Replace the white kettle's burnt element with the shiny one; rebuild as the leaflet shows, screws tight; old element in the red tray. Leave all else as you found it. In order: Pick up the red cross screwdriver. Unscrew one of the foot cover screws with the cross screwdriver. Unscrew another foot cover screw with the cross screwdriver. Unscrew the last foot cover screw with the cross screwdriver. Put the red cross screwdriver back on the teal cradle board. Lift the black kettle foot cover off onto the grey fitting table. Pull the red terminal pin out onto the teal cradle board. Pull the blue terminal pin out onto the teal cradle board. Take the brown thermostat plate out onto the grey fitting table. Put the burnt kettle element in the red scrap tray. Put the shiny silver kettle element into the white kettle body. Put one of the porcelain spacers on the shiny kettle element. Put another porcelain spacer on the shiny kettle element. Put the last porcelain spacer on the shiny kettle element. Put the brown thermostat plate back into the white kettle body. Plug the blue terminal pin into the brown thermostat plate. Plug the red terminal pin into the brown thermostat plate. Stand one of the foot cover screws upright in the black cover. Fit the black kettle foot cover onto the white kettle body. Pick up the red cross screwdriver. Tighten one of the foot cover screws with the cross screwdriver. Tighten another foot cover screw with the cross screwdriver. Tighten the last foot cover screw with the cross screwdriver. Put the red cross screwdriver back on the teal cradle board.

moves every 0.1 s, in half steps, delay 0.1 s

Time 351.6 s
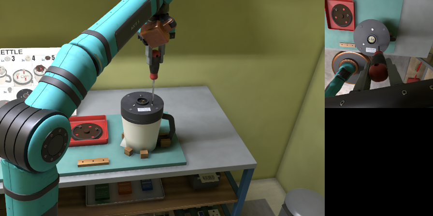C533 R503608486500600500595500532031

R498480496502470500500
R498488496502414500500
R498494496500380500500
R500498496500368498500
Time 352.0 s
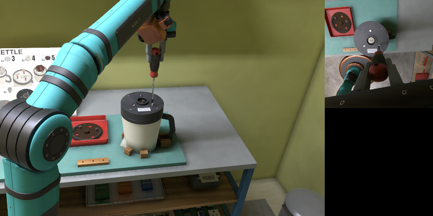C533 R503606486500600500591500542031

R500496498500366498500
R500496496500366498500
R498496498500366500500
R498498496500366500500
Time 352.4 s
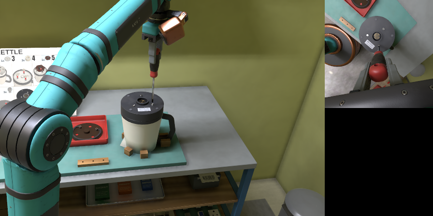C533 R503606486500600500533500594031

R498498498502364500500
R500496496502364500500
R500496496502364500500
R500496496502364498500
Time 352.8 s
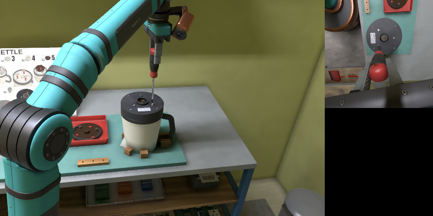C533 R503606486500600500445500584031

R500498498502364498500
R498496498500366500500
R498496498500366500500
R498496498500364500500
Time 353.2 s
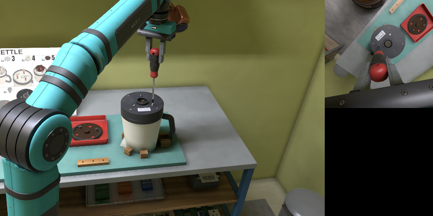C533 R503606486500600500402500518031

R500496496502364500500
R500496496500364500500
R500498496500364500500
R498498498500364500500
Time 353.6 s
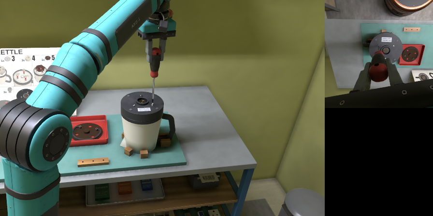C533 R503606486500600501414500449031

R498498496500364500500
R498496496500366500500
R500496496500366500500
R500496498500368500500
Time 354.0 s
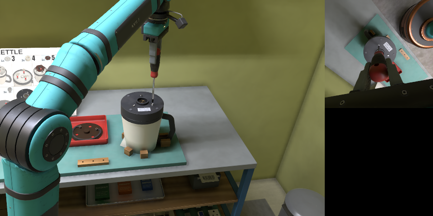C533 R503606486500600501488501401031

R500504498500400500500
R498512496
R498514496498516500500
R498508496498576500500
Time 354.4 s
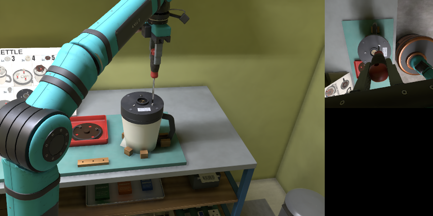C533 R503607486500600501539501408031

R498502498500616500500
R500500498500632500500
R500500496500636500500
R500500496500636500500
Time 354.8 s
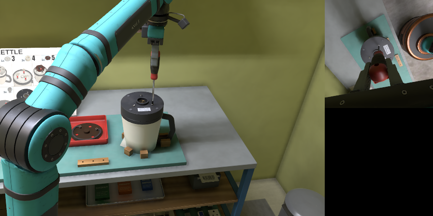C533 R503608486500600500485500401031

R500500496500636500500
R500500496500636500500
R498500496500638500500
R498500496500638500500
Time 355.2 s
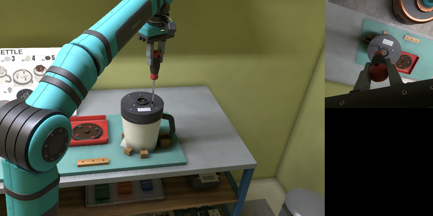C533 R503609486500600500413500451031

R498500496500638500500
R498500496500636500500
R498500496500636502500
R498500498500636502500
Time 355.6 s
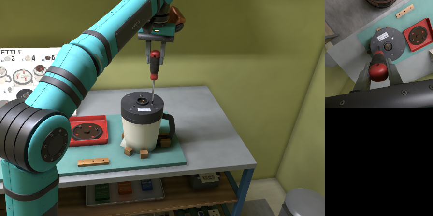C533 R503609486500600501402500521031

R498500498500638502500
R498500498498638502500
R498500496500638502500
R498500496500636502500
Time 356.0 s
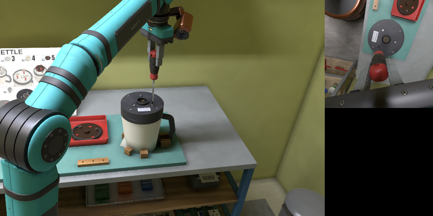C533 R503609486500600500457500590031

R498500496500636502500
R498500498500636502500
R498500498500638502500
R498500498500638502500
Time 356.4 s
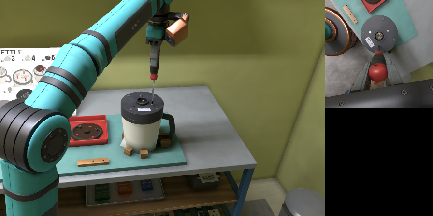C533 R503609486500600501526499596031

R498500498500638502500
R498500498500636502500
R498500498500608502500
R498500498500564502500
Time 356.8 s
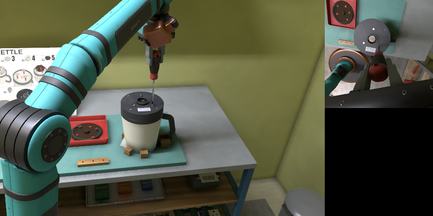C533 R503609486500600500592500538031

hold
hold
hold
R498498496
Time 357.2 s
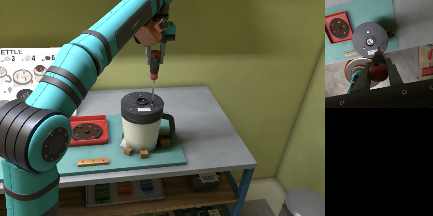C533 R503609486500600500598500520031

R498490496
R498482496500494500500
R498480496500456500500
R500488496500412500500
R500496498500380500500
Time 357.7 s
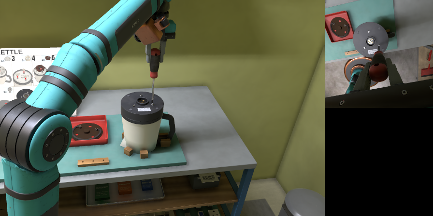C533 R503607486500600500594500534031

R500498498500368500500
R500496496502366500500
R500496496502364498500
R500496496502364498500
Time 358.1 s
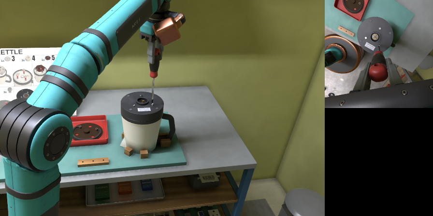C533 R503607486499600500543500590031

R498496496500364498500
R498498498500366500500
R498498498500366500500
R500498498502364500500
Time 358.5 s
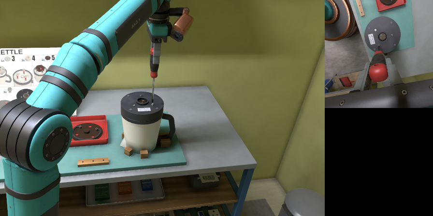C533 R503607486500600500473500596031

R500496496502364500500
R500496496502364500500
R498496496500364500500
R498496498500364498500
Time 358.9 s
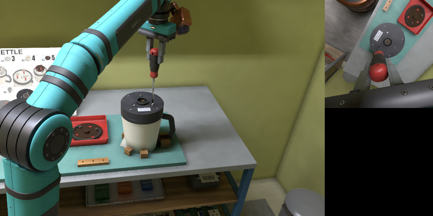C533 R503607486500600500412500547031

R498496498500364500500
R500496496502364500500
R500498496502364500500
R500498496500366500500
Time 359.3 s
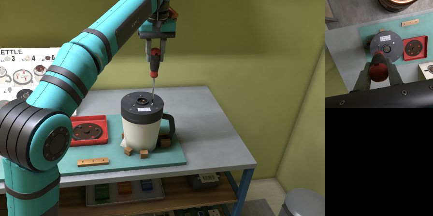C533 R503607486500600500405500467031

R498496498500366500500
R498496498500364500500
R498496496500364500500
R498496496500364500500
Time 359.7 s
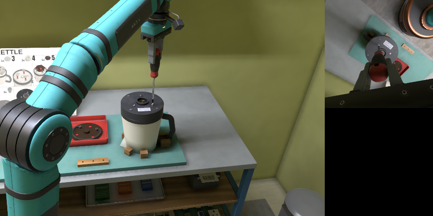C533 R503607486500600501459501409031

R500498496500368500500
R500504498498400500500
R500514496498448500500
R498514498500516500500
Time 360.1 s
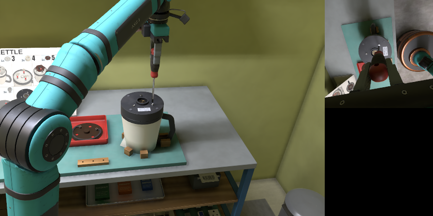C533 R503607486500600501533501406031

R498508496500576500500
R500502496500614500500
R500500498500632500500
R500500498500636500500
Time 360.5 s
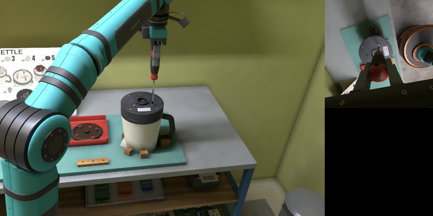C533 R503609486500600500496500400031

R500500496500638500500
R500500496500638500500
R500500496500638500500
R498500496500636500500
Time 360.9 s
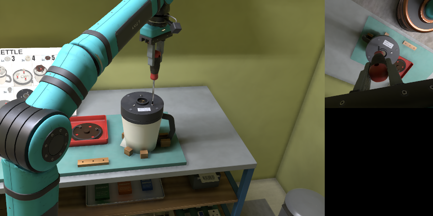C533 R503609486500600500431500427031

R498500496500636500500
R498500496500638500500
R498500496498638500500
R498500498498638500500
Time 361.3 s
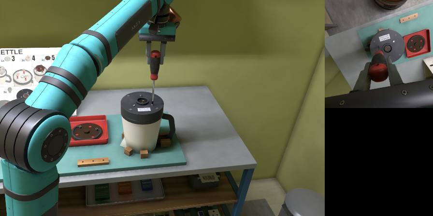C533 R503609486500600501400500500031

R498500496498636500500
R498500496500636500500
R498500496500638502500
R498500496500638502500
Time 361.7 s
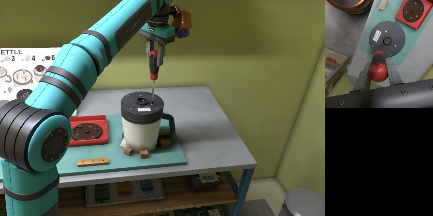C533 R503609486500600500431500573031

R498500498500638502500
R498500498500638502500
R498500498500638502500
R498500498500636502500
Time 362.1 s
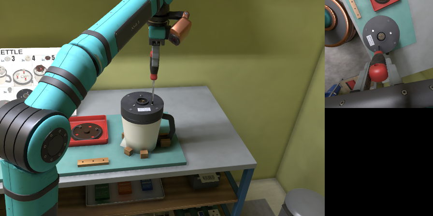C533 R503609486500600500507500600031

R498500498500636502500
R498500498500638502500
R498500496500638502500
R498494496500610502500
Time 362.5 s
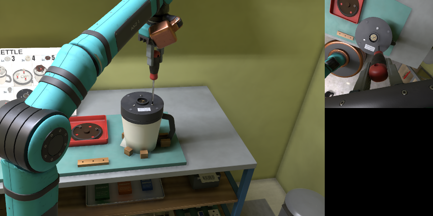C533 R503609486500600500583500555031

R498484496500564502500
R500480496500498502500
R500484496502434502500
R500494496502390500500
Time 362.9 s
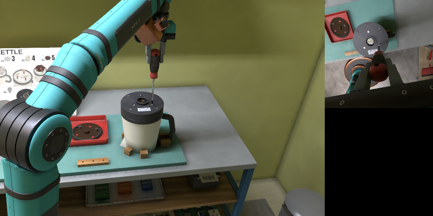C533 R503607486500600500597500524031

R498496498502372498500
R498496498500366498500
R500496498500366498500
R500498496500364498500
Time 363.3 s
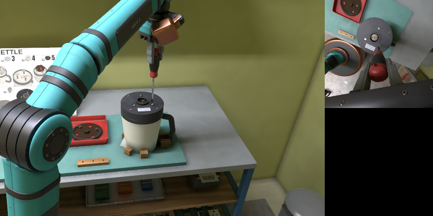C533 R503607486500600500559500581031

R500498496502366498500
R498496496502364500500
R498496496500364500500
R500496498500364500500
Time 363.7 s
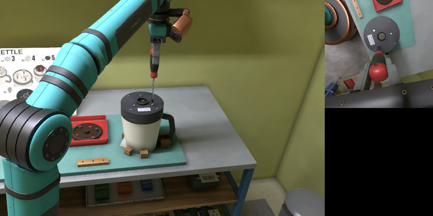C533 R503607486500600500481500598031

R500498498502364498500
R500496498502366500500
R498496496502366500500
R498496496500364500500
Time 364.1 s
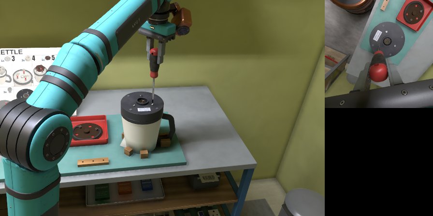C533 R503607486500600500416500554031

R498498496500364500500
R500498496500364500500
R500496498500364500500
R500496498502364500500
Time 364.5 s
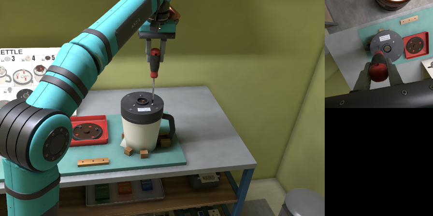C533 R503607486500600500403500475031

R498496498500364500500
R498498496500364500500
R498498496500364500500
R500502496500366500500
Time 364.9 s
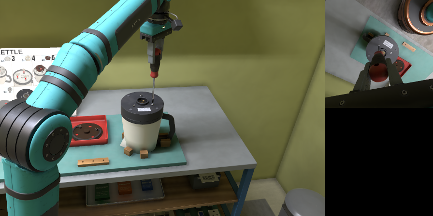C533 R503607486500600500461500408031

R500510496500366500500
R498514498500386500500
R498510498500426500500
hold
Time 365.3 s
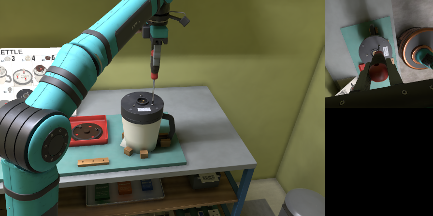C533 R503608486500600500528500404031

hold
hold
hold
R500500496500546500500
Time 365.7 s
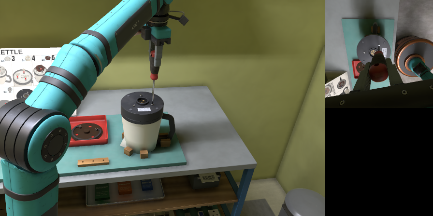C533 R503609486500600500542500409031

R500500496500592500500
R500500496500626500500
R500500496500636500500
R498500496500638500500
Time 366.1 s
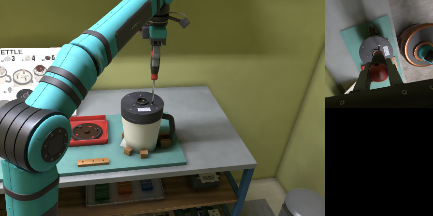C533 R503609486500600500492500400031

R498500496500638500500
R498500496500638500500
R500500496500638502500
R500500496500638502500
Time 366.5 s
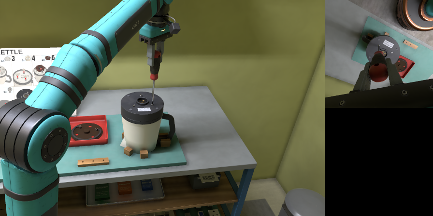C533 R503609486500600500429501430031

R498500498500638502500
R498500498498638500500
R498500498498638500500
R498500496500638500500
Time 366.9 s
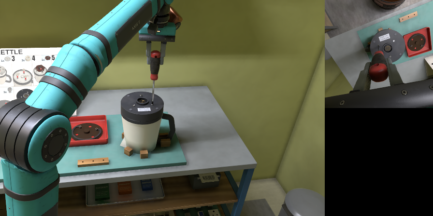C533 R503609486500600500400500504031

R498500496500638500500
R498500496500640500500
R498500498500640502500
R498500498500638502500
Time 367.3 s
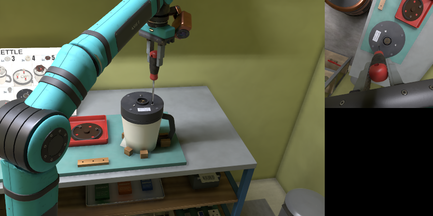C533 R503609486500600500434500575031

R498500496500638502500
R498500496500638502500
R498500496500638502500
R498500498500638502500
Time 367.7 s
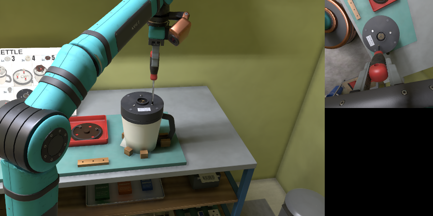C533 R503609486500600500510500599031

R498500498500638502500
R498500498500638502500
R498500498500636502500
R498492498500602502500
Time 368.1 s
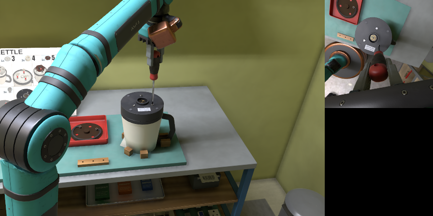C533 R503609486500600500579500561031

R498482498
R500480496500486500500
R500486496500426500500
R500494496500384500500
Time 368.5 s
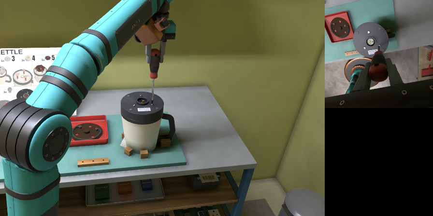C533 R503607486500600500595500531031

R500498496500370500500
R498498496502366498500
R498496496502366498500
R498496496502364498500
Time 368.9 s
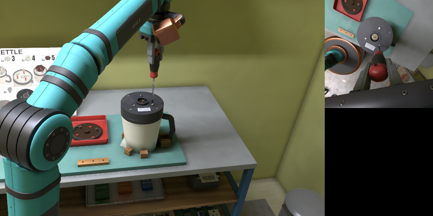C533 R503607486500600500547500588031

R500496498500364500500
R500498498500364500500
R500498498500364500500
R498496496502364498500
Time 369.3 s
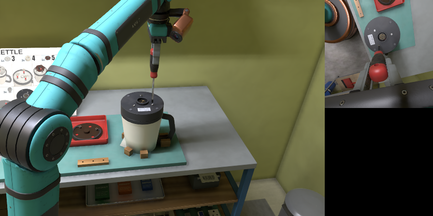C533 R503607486500600500468500595031

R498496496502364498500
R498496496502364500500
R500498498500366500500
R500498498500366500500
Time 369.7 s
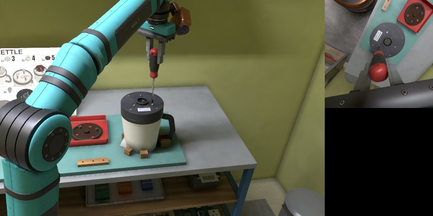C533 R503607486500600500409500541031

R500496498500364500500
R498496496500364500500
R500496496500364500500
R500496496500364500500
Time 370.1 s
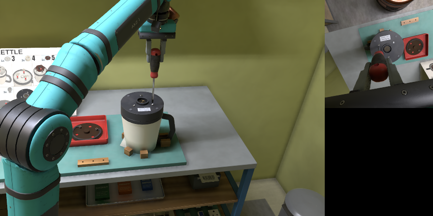C533 R503607486500600500404500471031

R500496496500364500500
R498496498500364502500
R498498498500364502500
R498498498500364500500
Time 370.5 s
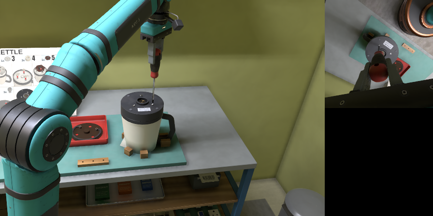C533 R503607486500600500455500411031

R500498496500366500500
R498502496500394500500
R500510496500438500500
R500514498500502500500
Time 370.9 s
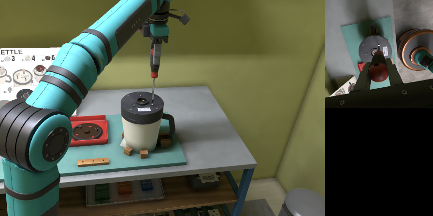C533 R503607486500600500536500407031

R500508496500564500500
R498502496500608500500
R498500498500628500500
R498500498500636500500
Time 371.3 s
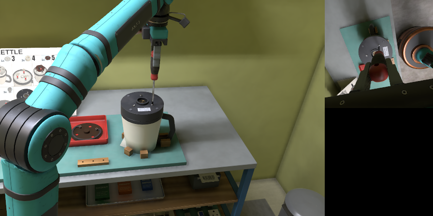C533 R503609486500600500509500400031

R500500498500638500500
R500500496500638500500
R500500496500636500500
R498500496500636500500
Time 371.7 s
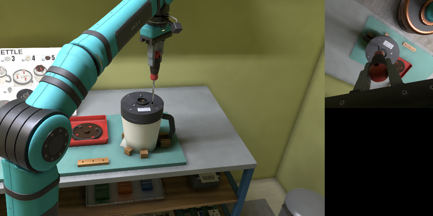C533 R503609486500600500427500432031

R498500496500636500500
R498500496500638500500
R498500496500638500500
R498500496500638500500
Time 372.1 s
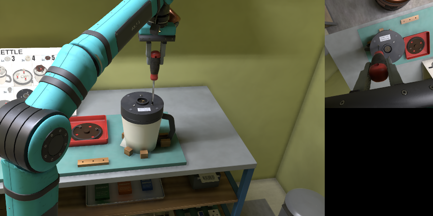C533 R503609486500600500400500496031

R498500496500636500500
R498500496500636500500
R498500498500638502500
R498500498500638502500
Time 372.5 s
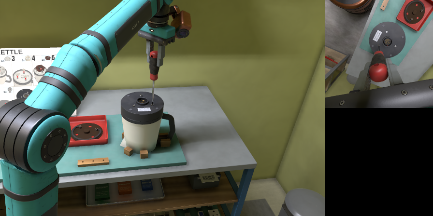C533 R503609486500600501436500577031

R498500498500638502500
R498500498500636502500
R498500496500636502500
R498500498500636502500
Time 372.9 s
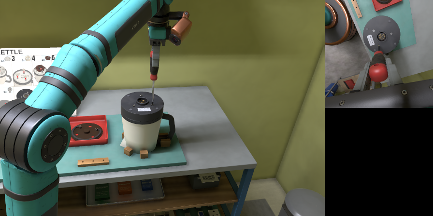C533 R503609486500600500512500599031

R498500498500638502500
R498500498500638502500
R498500498500638500500
R498500496500616500500
